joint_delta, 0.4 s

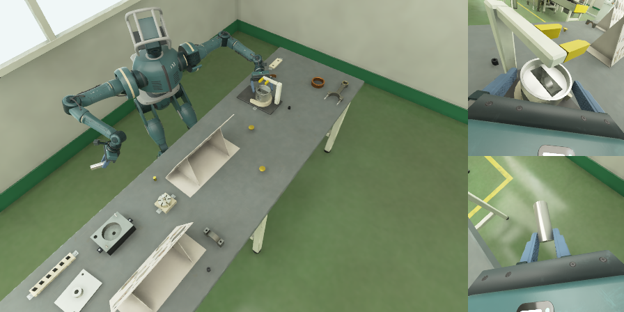R joints -39 106 25 111 -111 99 134, 355 -534 64, -15 -61 -78, -97 23 0, 28. L joints 107 112 -114 98 -35 41 -72, 416 518 96, 82 -41 -39, -45 -89 1, 110. Torso joints 279. Base. Camera 1536 -468 1409, -49 33 -81, 57 82 -1

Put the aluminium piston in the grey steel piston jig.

R501501500501500503500491 L467618597570461580542500 B500500500
